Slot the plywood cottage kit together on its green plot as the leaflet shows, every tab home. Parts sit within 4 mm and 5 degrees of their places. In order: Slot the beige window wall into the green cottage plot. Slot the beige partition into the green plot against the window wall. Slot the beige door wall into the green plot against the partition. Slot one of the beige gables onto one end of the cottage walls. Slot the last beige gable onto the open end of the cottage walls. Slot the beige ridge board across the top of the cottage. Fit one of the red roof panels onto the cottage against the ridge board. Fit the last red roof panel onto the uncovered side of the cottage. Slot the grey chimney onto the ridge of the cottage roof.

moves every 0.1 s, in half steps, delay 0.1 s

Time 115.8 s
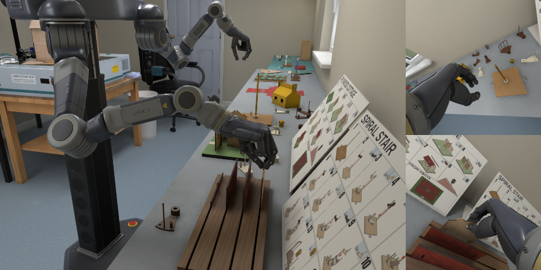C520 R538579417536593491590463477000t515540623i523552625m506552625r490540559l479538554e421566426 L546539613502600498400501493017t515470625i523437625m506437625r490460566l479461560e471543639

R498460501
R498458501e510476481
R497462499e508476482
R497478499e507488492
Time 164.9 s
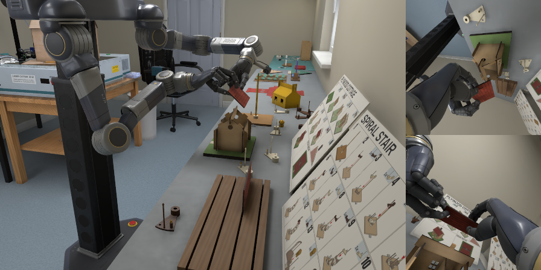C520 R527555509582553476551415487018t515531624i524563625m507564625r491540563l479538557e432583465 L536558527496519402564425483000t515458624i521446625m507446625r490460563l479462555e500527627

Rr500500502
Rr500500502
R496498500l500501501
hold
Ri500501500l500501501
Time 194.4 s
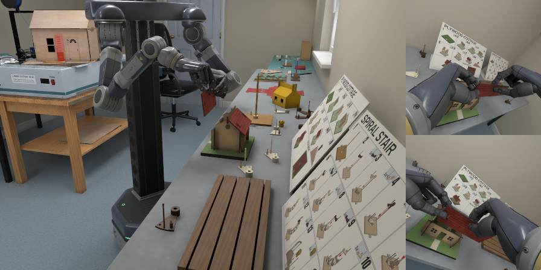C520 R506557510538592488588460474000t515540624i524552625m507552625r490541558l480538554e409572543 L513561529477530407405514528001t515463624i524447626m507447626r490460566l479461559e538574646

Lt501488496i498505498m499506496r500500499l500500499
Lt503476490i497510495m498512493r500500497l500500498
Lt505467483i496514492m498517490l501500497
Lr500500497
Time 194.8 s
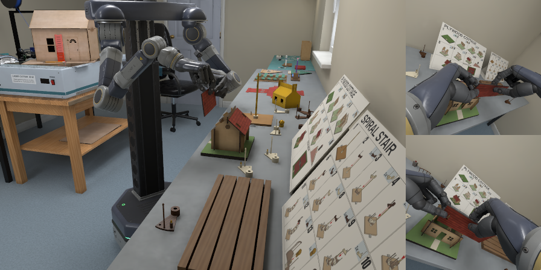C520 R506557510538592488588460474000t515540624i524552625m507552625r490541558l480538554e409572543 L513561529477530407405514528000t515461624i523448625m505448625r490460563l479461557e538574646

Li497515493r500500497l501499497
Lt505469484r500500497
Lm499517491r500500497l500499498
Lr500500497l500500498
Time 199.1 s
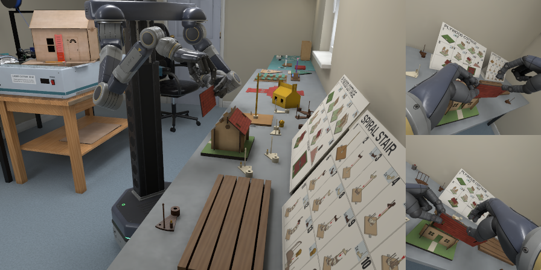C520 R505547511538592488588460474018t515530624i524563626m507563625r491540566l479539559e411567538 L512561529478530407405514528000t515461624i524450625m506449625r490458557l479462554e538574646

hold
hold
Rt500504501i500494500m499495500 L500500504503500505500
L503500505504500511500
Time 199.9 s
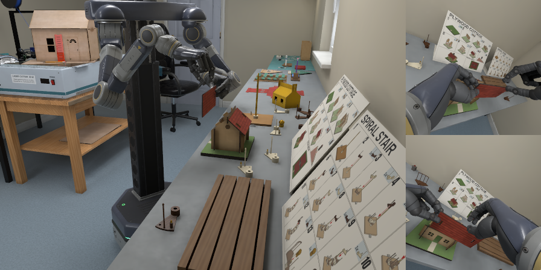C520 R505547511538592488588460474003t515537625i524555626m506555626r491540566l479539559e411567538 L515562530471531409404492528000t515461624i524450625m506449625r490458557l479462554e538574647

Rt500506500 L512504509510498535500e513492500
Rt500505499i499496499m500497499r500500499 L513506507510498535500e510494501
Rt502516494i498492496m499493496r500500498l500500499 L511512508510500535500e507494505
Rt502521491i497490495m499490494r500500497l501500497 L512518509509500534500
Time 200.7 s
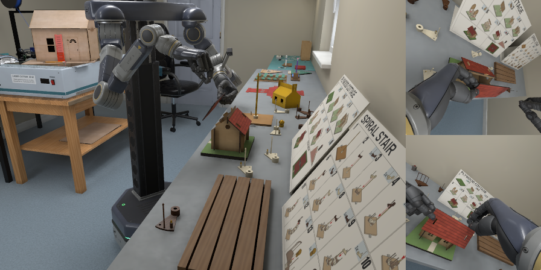C520 R505547511538592488588460474000t515543624i524550625m506550625r490540562l479540555e411567538 L520570533457525413423439520000t515461624i524450625m506449625r490458557l479462554e539573651

R501518497501494497500t500502499r500501497l500500498 L513530507510500531500e507494512
R506542490500488496500m500499499r500501499l500501500 L515528506508500523500e501498511
R512572484499480494500 L514526501504500516500e499500507
R515592481499476494500l500500501 L513524500502500508500e500500504
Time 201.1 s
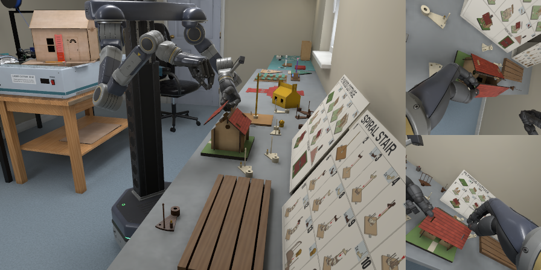C520 R506556509542590492589457483000t515542624i524551626m506550625r490541560l479540554e409571542 L523576534453521415437424516000t515461624i524450625m506449625r490458557l479462554e539573654

R510580481499480494500 L512516498
R507554487500486496500 L507508501
R503526496499492498500i500498499 L503504501
R501506502499498498500
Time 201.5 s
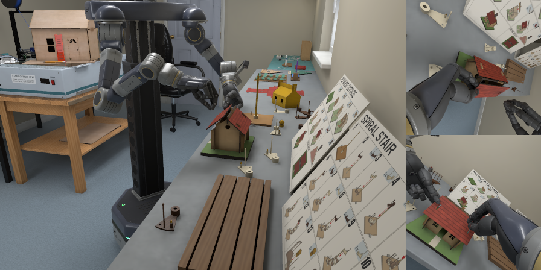C520 R509569506545589497589455493000t515542624i524551626m506551625r490541560l478540555e408574546 L525579533453521415437424516000t515461624i524450625m506449625r490458557l479462554e539573654

hold
hold
R502506499 L501500502
R504518500 L503504501498502501500
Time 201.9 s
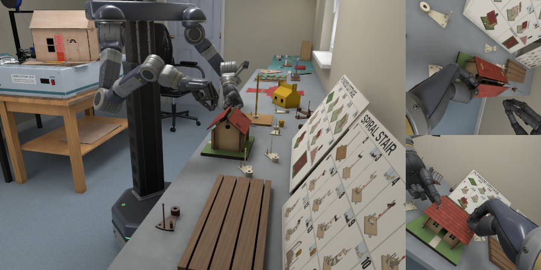C520 R509570505546589496589454493000t515542624i524550625m506551625r490541560l478540555e408574546 L525579533453521415437424516000t515461624i524450625m506449625r490458557l479462554e539573654

R509528500
R511530499 L501500502
R511524499
R509516500
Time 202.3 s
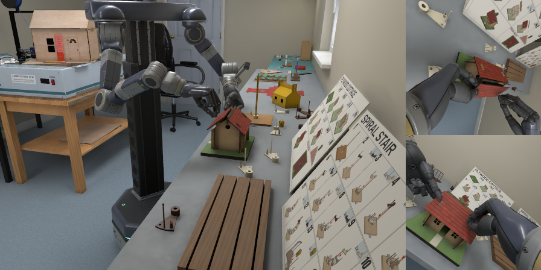C520 R511576505546589497589454493000t515542624i524550625m506551625r490541560l478540555e409576548 L526580533452521415438424517000t515461624i524450625m506449625r490458557l479462554e539573655

R507510501
R504506500
R503504501 L500500500
R503504501 L500504500
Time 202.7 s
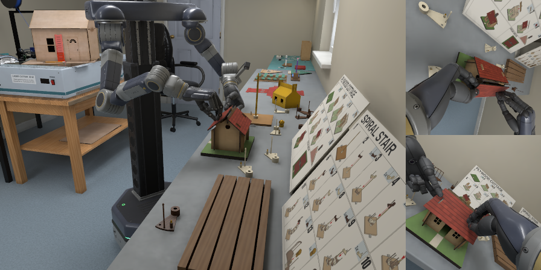C520 R513578505546589497589454493000t515542624i524550625m506551625r490541560l478540555e410576548 L526580533452521415438424517000t515461624i524450625m506449625r490458557l479462554e539573655

R503506501 L503504501
R504508500i499498499 L504506500
R506512499 L504506500
R506512499 L504506500
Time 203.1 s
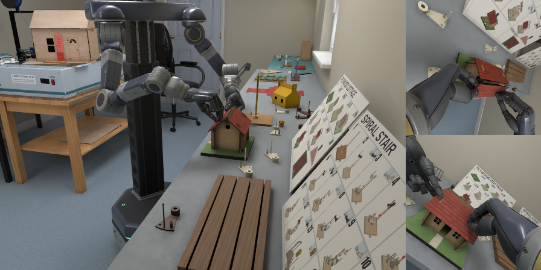C520 R514580504546589496589454493000t515542624i524550625m506550624r490541560l478540555e410576548 L527581533452520415438424517000t515462624i524450624m506450625r490458557l479462554e539573655

R504512500 L504508500
R506516499i499498500 L503508501
hold
R504516498
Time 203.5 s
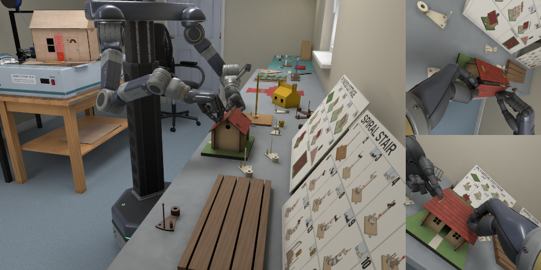C520 R514580504547588496588453493000t515541624i523549625m506549624r490541560l478540555e411576548 L527582533452520415437424517000t516462624i524450624m506450625r490458557l479462554e539573655

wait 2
Lt502475489i496512494m499512493l500500501
Lt500491497i499504498m500504498l500500501
L499502503t500501500i500499500m500499500l501500500
Ri500501500 Lt500502500i501498500m500498500l501500500
Lt500503500i500497500m500497500
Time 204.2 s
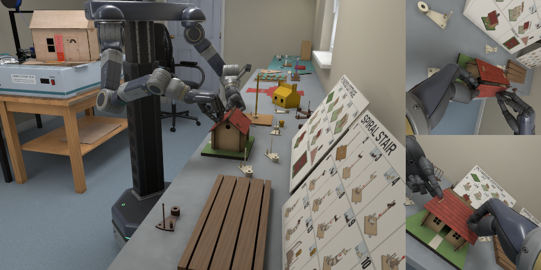C520 R514580504547588496588453493000t515541624i523548625m506549624r490541560l478540555e411576548 L527582533452521415438424517001t516464624i524448625m506448625r490458556l479462554e539574655

Rt500504498m499500501 L500500500t500503500i500496500m500496500
Lt499511500i500487501m500486500r500500503l500500502
Lt499514500i500484501m500482500r500501504
Rm500501501 Lt499511500i500485500r500502507l500499504
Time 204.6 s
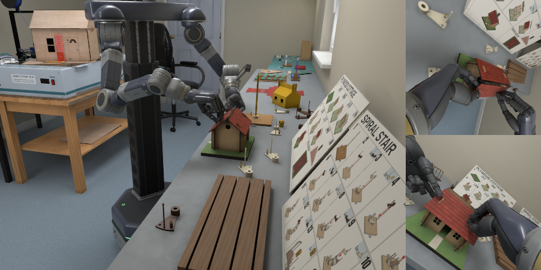C520 R514580504547588496588453493000t514541624i523549625m505548624r490541560l478540555e411576548 L527582533452521415438424517022t515473624i524437625m506436625r490458559l479462556e539574655

Li500491500m500492500
Rt500504499 Lm500497500r500500504l500499503
Lr500500502
Lr500500502
hold
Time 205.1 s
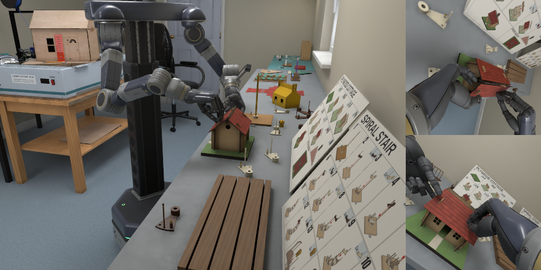C520 R514580504547588496588453493000t514541624i523549625m505548624r490541560l478540555e411576548 L527582533452521415438424517036t515479624i524428625m506428625r490460565l479461559e539574655

L500498500
Lr500500501
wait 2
L501500502
L504496520
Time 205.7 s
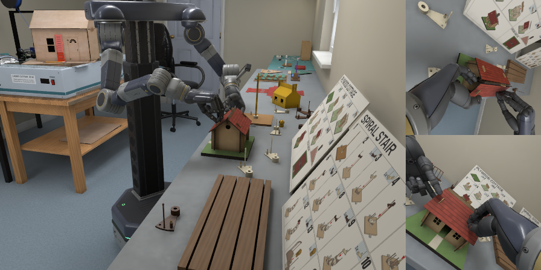C520 R514580504547588496588453493000t514541624i523549625m505548624r490541560l478540555e411576548 L527582533452521415438424517036t515479624i524428625m506428625r490460566l479461559e539574655

Rt500503499 L510494540e494498540
L513492550
L513492545
L507494526
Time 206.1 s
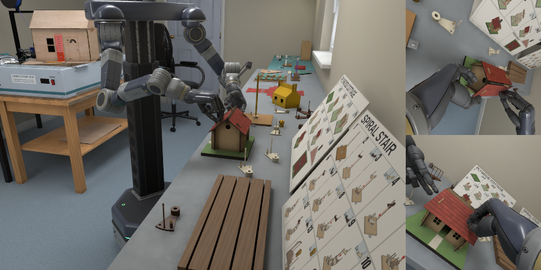C520 R514580504547588496588453493000t514541624i523549625m505548624r490541560l478540555e411575548 L530580543452521415438424517036t515479624i524428625m506428625r490460566l479461559e536574665

L502498508
hold
hold
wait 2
L504502498
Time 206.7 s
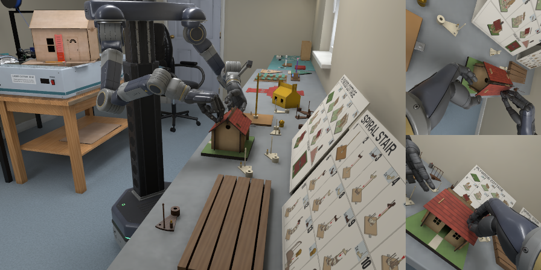C520 R514580504547588496588453493000t514541624i523549625m505548624r490541560l478540555e411575548 L530580544452521415438424517036t515479624i524428625m506428625r490460566l479461559e536573666

L505502497
L503502496
hold
Rm500502501
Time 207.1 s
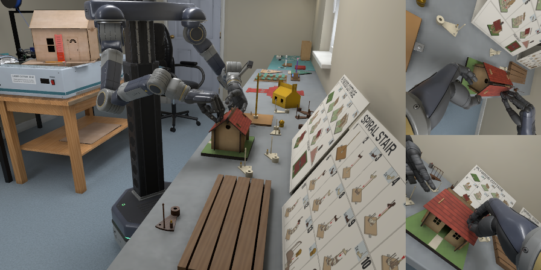C520 R514580504547588496588453493000t514541624i523549625m505548624r490541560l478540555e411575548 L531580543452521415438424517036t515479624i524428625m506428625r490460566l479461559e536573665

hold
Le510492501
Le526478506
Ri500499500 Le539466508
Ri500499500 Le541460507
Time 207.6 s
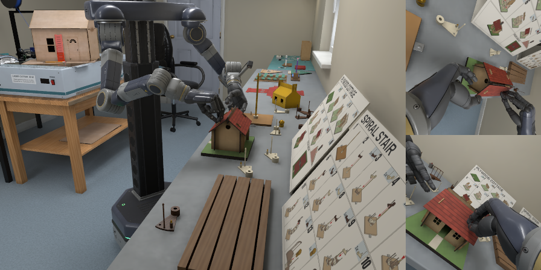C520 R514580504547588496588453493000t514541624i523549625m505549624r490541560l478540555e411576548 L531580543452521415438424517036t515479624i524428625m506428625r490460566l479461559e541569666

Ri500499500 Le532466505
Ri500501500
Ri500501500
hold
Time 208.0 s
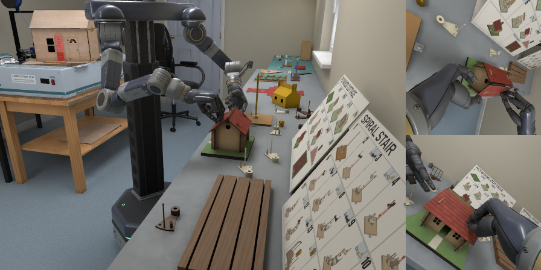C520 R514580504547588496588453493000t514540624i524548625m505549624r490541560l478540555e411575548 L531580543452521415438424517036t515479624i524428625m506428625r490460566l479461559e546565667

Rm500501501
hold
R502514499m500502501 L503498501
R498502501t500499500i501504501m500506502r500500502l501500501 L508486507503500496500
R491486500t500492500i501510501m500512502l501499503 L519468515505502493500
R477460499t500488500i500513501m500515502l500499504e487490484 L533444523508502489500e539450508
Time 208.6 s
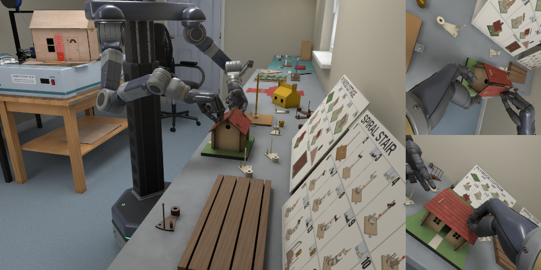C520 R514580504546589497589454493000t514540624i524551625m505551624r490541561l479540555e410575547 L532578544452523415436425516036t515479624i524428625m506428625r490460566l479461559e548562667

R457438492i500511500m501511501r500500502l500499504 L541424533508502486500e547432511
R438434475r500500502l500500502 L545412537511504483500e545424512
R431440461m501501500r500500502 L548410538511504483500e541420512
R441456464t500500501r500500502 L550410537511502483500e534420513
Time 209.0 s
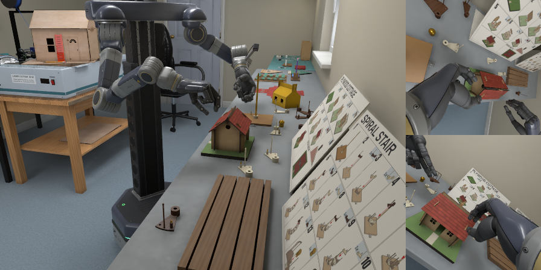C520 R504567500546589496589454493019t514529624i524563625m506564626r490541564l479539559e405572543 L543561551454534418428431512036t515479624i524428625m506428625r490460566l479461559e558546670

R461472474 L550412537510502481500e526422513
R480486488t501501500 L552418537510504481500
Rr500499501 L560430543513504482500
L568452549513504482500
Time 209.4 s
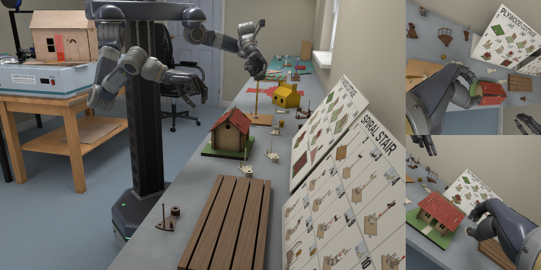C520 R497562495546589497589454493019t515530624i524563625m506564626r490541565l479539559e403570541 L555544559458548423419442508036t515479624i524428625m506428625r490460566l479461559e562530674

L575472554512504480500e492468536
L580490559512504480500e487478539
L580504559514504479500e485488535
L579518557514504476500e485496531
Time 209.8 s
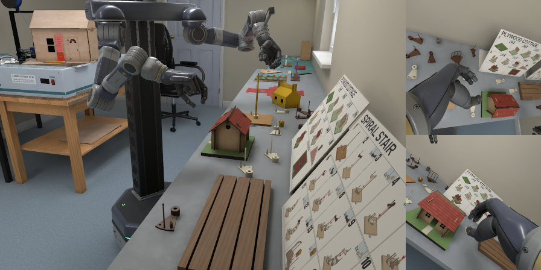C520 R497562495546589497589454493019t515530624i524563625m506564626r490540566l479539559e403570541 L572539572464561429411454506036t515479624i524428625m506428625r490460566l479461559e559525683

L575532554514504476500e484504529
L572544552516502475500e484512525
L571552550515502473500e483516523
L565552549515504473500e484516520
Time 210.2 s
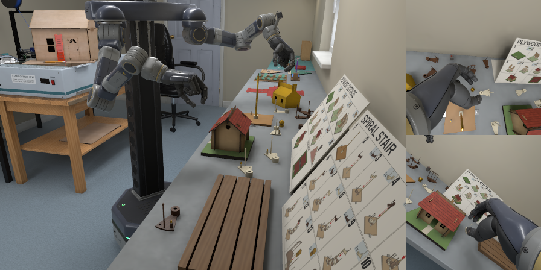C520 R497562495546589496589454493019t515530624i524563625m506564626r490540566l479539559e403570541 L590548583475574438405471504036t515479624i524428625m506428625r490460566l479461559e555527689

L558546544515504478500e488512516
L543534533511502483500e491510509
L525520521508500489500e496506505
L510508510e500500500
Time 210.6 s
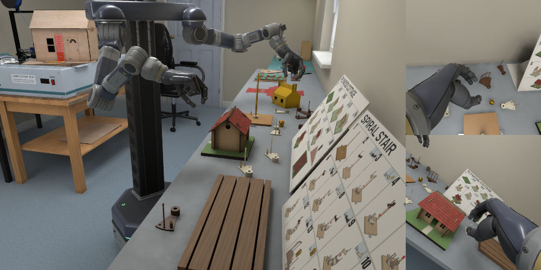C520 R497562495546589496589454493019t515530624i524563625m506564626r490540566l479539559e403570541 L603557592485583446401485504036t515479624i524428625m506428625r490460566l479461559e553529692

hold
L498498501499500498500
hold
hold
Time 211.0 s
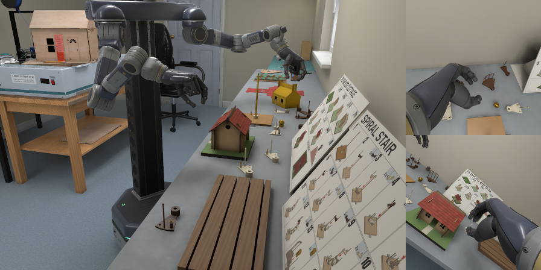C520 R497562495546589496589454493019t515530624i524563625m506564626r490540566l479539559e403570541 L604558593486584447401486504036t515479624i524428625m506428625r490460566l479461559e553529692

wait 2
R497500499 L495496498
L493496499
R496498500 L494496501
hold
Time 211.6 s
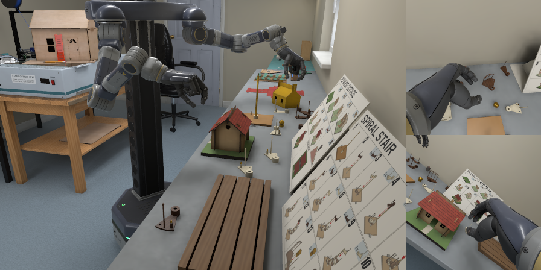C520 R497562495546589497589454493019t515530624i524563625m506564626r490540566l479539559e403570541 L603558593486584447401486504036t515479624i524428625m506428625r490460566l479461559e553529692

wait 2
Li499499500
Lt500505501i499493502m499506497
Lt500516502i496481502m499518484
Lt500526500i495476500m499528464
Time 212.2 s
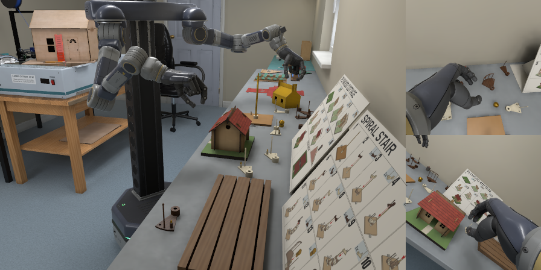C520 R497562495546589496589454493019t515530624i524563625m506564626r490540566l479539559e403570541 L603558593486584447401486504042t515484626i523420627m506435620r490460566l479461559e553529692

Lt501527498i495474497m500520461
Lt501519497i495483496m501511470
Lm501503485
Lt500503499m501502493
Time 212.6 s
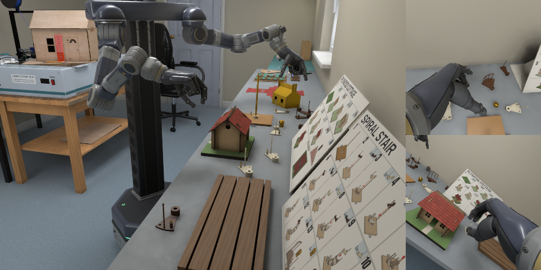C520 R497562495546589496589454493019t515530624i524563625m506564626r490540566l479539559e403570541 L603558593486584447401486504070t516511623i516395624m506457579r490460566l479461559e553529692

Lm500500495
Li499500500
Lm500499498
hold
hold
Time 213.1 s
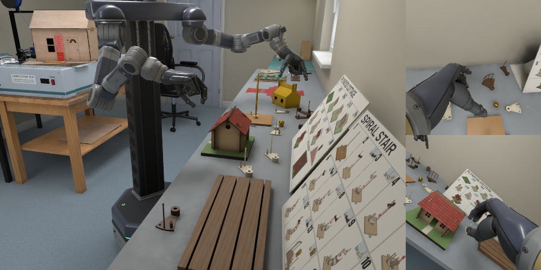C520 R497562495546589496589454493019t515530624i524563625m506564626r490540566l479539559e403570541 L603558593486583447401486504072t515512623i515394624m506457574r490460566l479461559e553529692

L509506500501500497500t500491501i500509502
L525516500504502495500t500484501i500517502
L545528498507502492500t500485501i500516501
L563540498507502487500t499488500i500512500
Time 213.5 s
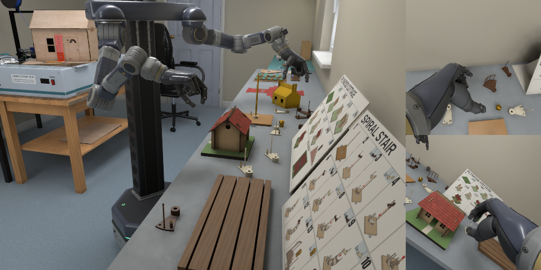C520 R497562495546589496589454493019t515530624i524563625m506564626r490540566l479539559e403570541 L609562593489585449401490505050t516498624i515409626m506456574r490460566l479461559e554530690

L573546496507502485500t499487500i500511500e516508471
L580550497509502484500t500486500i500512500
L580550497511502483500t500487500i500512500
L580550497511502483500t500497500i500503500
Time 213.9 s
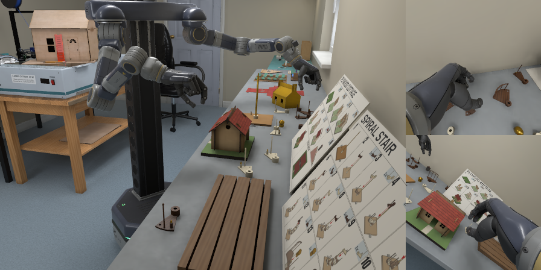C520 R497562495546589496589454493019t515530624i524563625m506564626r490540566l479539559e403570541 L627573592498589455400501507029t515483624i515423625m506456574r490460566l479461559e558533682

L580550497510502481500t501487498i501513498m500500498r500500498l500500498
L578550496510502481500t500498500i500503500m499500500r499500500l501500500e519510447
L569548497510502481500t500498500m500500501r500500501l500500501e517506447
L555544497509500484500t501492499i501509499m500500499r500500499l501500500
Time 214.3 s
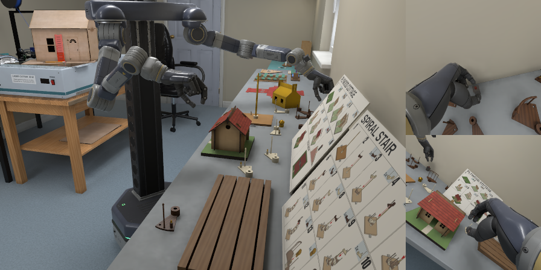C520 R497562495546589496589454493019t515530624i524563625m506564626r490540566l479539559e403570541 L645585591509592463401513510020t515478624i515429625m506457574r490460566l479461559e561536671

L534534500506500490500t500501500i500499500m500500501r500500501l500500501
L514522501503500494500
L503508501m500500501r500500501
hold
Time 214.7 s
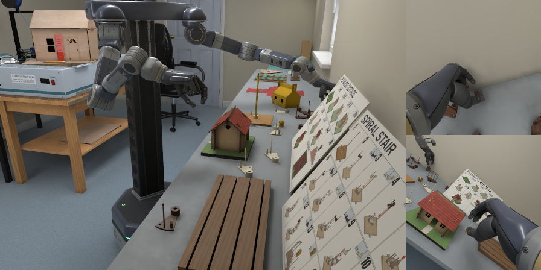C520 R497562495546589496589454493019t515530624i524563625m506564626r490540566l479539559e403570541 L650591590513593465402518510020t515478624i516429625m506457575r490460566l479461560e562538667

hold
L498498501
L499498503504500498500t500499500
L503498510511500494500t500493499i500506499m500500499r500500499l500500499
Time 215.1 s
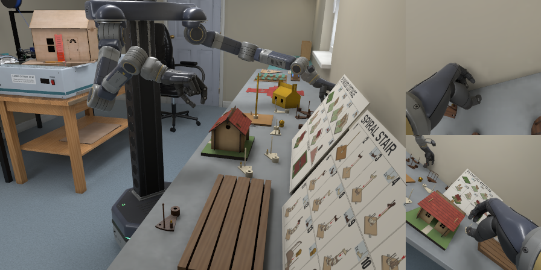C520 R497562495546589496589454493019t515530624i524563625m506564626r490540566l479539559e403570541 L650591591514593466402518510021t515478624i516428625m506457574r490460566l479461560e562538666

L508498514520500491500t500499500i499501500m500499500
L511500519526500490500t501493499i501507499m500500499r500500498
L512500521527500487500t500503501i500498501m500500501r500500501
L511498519527500487500t500502501r500500501
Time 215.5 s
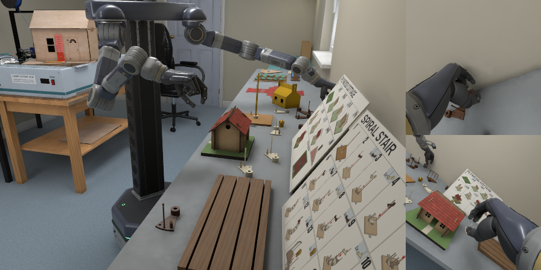C520 R497562495546589496589454493019t515530624i524563625m506564626r490540566l479539559e403570541 L654591595521596483404524514014t515473624i516432625m506456574r490460565l478461559e563535664

L508498519526500488500r500500501
L506500515519500492500i499499500
L503500510511500496500
L500498504505498497500
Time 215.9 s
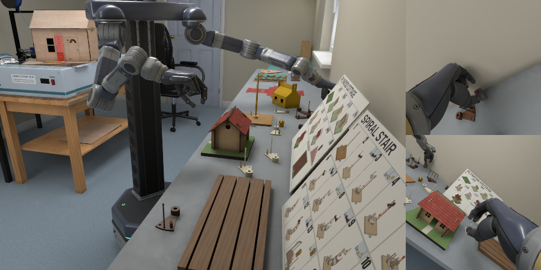C520 R497562495546589496589454493019t515530624i524563625m506564626r490540566l479539559e403570541 L656592599527596497405527518019t515477625i515429626m506457575r490460566l478461559e564534662

hold
L498498501500500500500
hold
hold
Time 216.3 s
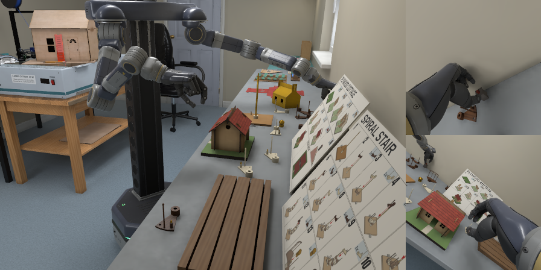C520 R497562495546589496589454493019t515530624i524563625m506564626r490540566l479539559e403570541 L656592599528596498405528518019t515477625i515429626m506457575r490460566l478461559e564534662

L499502503
L501508506e502498495
L502516508
L504520507
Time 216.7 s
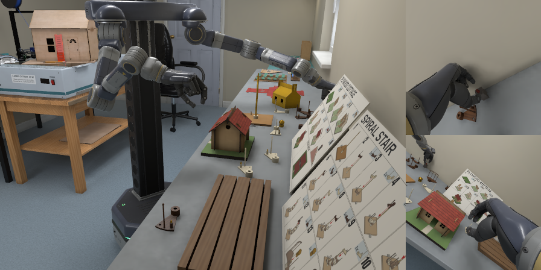C520 R497562495546589496589454493019t515530624i524563625m506564626r490540566l479539559e403570541 L657594600528596498406528518019t515477625i515429626m506457575r490460566l478461559e564534662

L500528504502500499500
L497530499
L497524499
L496518502
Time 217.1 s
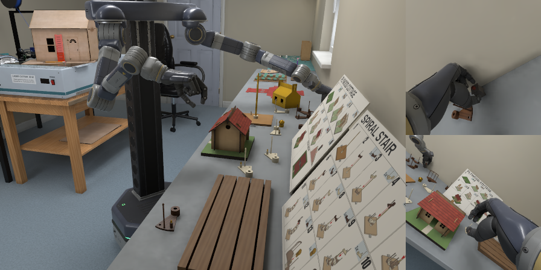C520 R497562495546589496589454493019t515530624i524563625m506564626r490540566l479539559e403570541 L657600600528596499406528518019t515477625i515429626m506457575r490460566l478461559e563538659

hold
L498500501
hold
hold
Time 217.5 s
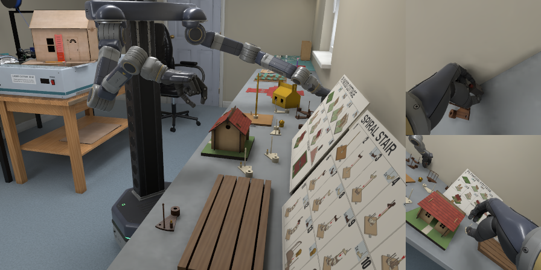C520 R497562495546589496589454493019t515530624i524563625m506564626r490540566l479539559e403570541 L657602600528596499406528518019t515477625i515429626m506457575r490460566l478461559e563539659

Lt500494500i500505500
Li500506500
Lt500494500i500506500
Lt500495500i500506500
Lt500495500i500506500
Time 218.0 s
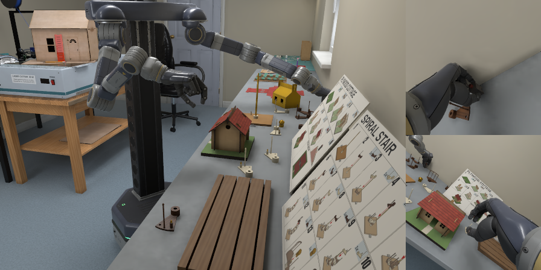C520 R497562495546589496589454493019t515530624i524563625m506564626r490540566l479539559e403570541 L657602600528596499406528518010t515471625i515435626m506457575r490460566l478461559e563538659

Lt500495500i501506500
Lt500493498i501508498m500500499
Lt502480492i504520492m500500497r500500497l501500498
Lt504468486i506531485
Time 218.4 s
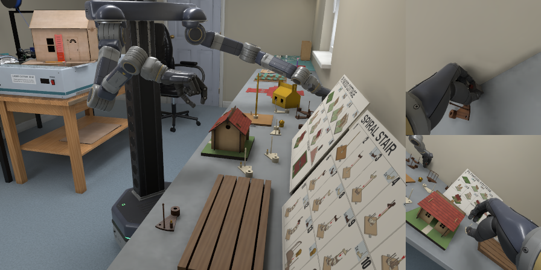C520 R497562495546589496589454493019t515530624i524563625m506564626r490540566l479539559e403570541 L657602600528596499406528518007t515469625i515438626m506457574r490460566l478461559e563538659

Lt504465483i506532483m500500497r500500497l501499497
Lt505465484i506532484m500500497r500500497
Lm500500497r500500497l501500498
Lm500500497r500500497l500500498
